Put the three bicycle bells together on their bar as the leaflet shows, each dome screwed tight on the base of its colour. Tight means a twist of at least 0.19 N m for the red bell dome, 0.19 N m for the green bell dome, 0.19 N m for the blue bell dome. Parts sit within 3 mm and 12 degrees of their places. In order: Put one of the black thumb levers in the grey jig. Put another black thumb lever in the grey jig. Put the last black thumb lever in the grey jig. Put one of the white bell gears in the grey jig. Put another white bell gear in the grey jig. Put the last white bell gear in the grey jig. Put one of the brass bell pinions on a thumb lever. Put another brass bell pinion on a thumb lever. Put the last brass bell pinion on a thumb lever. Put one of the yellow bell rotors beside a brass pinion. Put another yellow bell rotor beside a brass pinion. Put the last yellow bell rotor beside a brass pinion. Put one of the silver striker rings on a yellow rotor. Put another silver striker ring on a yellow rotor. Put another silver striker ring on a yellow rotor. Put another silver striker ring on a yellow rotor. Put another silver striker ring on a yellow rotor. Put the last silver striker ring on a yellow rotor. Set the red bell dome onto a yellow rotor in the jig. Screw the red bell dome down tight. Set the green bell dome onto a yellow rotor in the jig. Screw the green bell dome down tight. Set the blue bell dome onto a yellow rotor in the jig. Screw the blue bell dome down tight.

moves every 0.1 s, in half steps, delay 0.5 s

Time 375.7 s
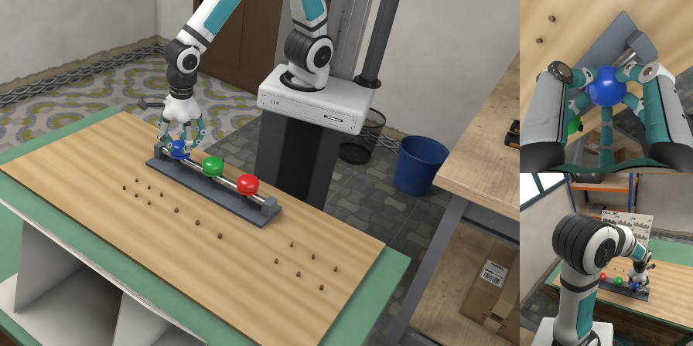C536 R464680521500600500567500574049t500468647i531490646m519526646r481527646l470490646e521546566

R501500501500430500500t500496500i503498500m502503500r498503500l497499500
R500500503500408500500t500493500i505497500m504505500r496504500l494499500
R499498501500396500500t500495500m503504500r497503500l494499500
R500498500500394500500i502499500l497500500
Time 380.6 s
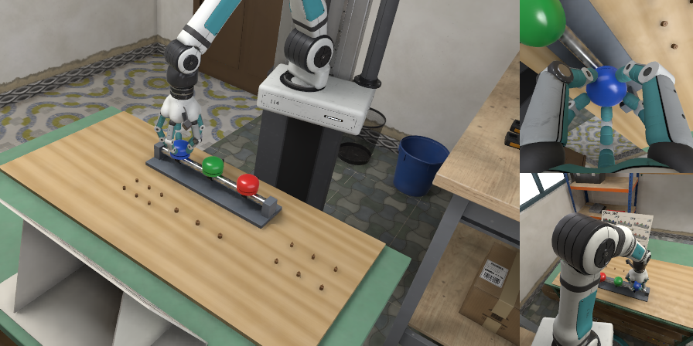C536 R464680521500600500425500566049t500468647i531490646m519527646r481526646l469491646e521547566

R501500501499522501500
R499500501500524500500i484507493r510483492l519503492
R499500501500524500500
R500500500501524501500
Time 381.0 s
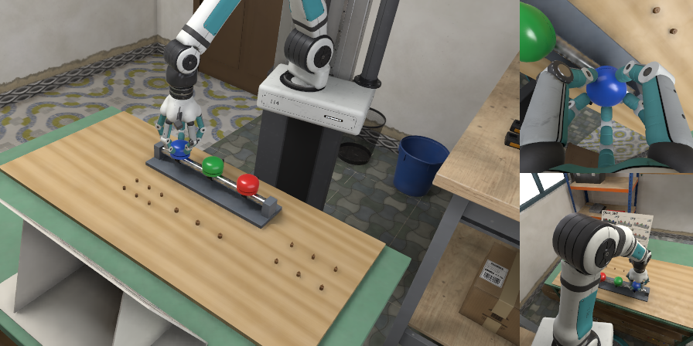C536 R464680521501600500438500579049t500468647i531490646m519527646r481526646l469491646e521547566

R500500500501522501500
R499500501500522500500
R500500503500524500500
R500500503500524500500
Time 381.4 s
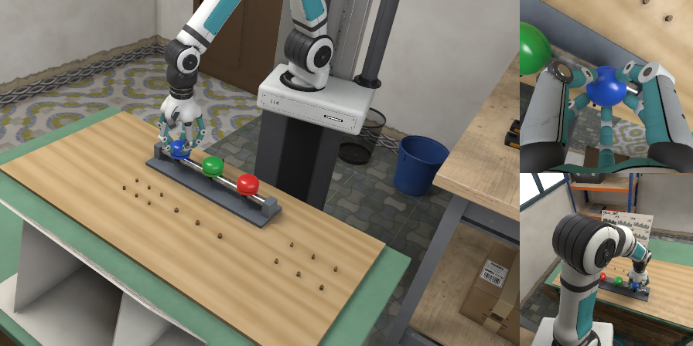C536 R464680521500600500453501588049t500468647i531490646m519527646r481526646l469491646e521546566

R501500501500524500500
R501500501500524500500
R500500503500522500500
R500500503500522500500
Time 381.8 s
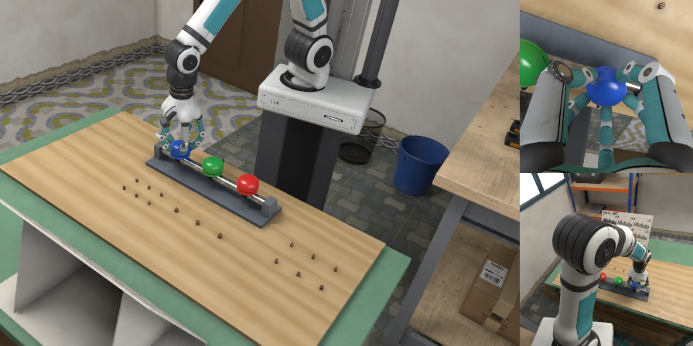C536 R464680521500600500469500595049t500468647i531490646m518527646r481526646l469491646e521547566

R501500501501524501500
R501500501501524501500
R500500503500524500500
R500500503500524500500
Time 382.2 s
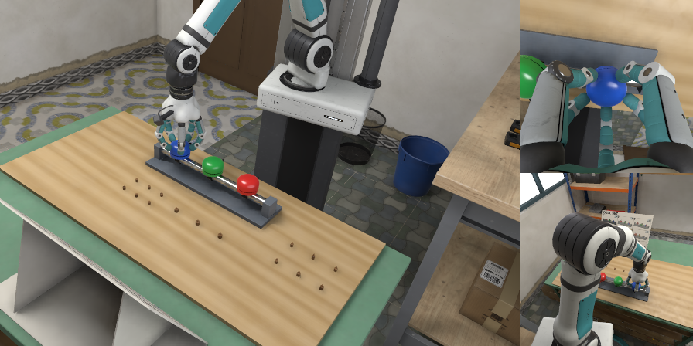C536 R464680521500600500486500599049t500468647i531490646m519527646r481526646l469491646e521547566

R501500501500522500500t500513495m491486493
R501500501500522500500
R500500503500524500500
R499500501500524500500
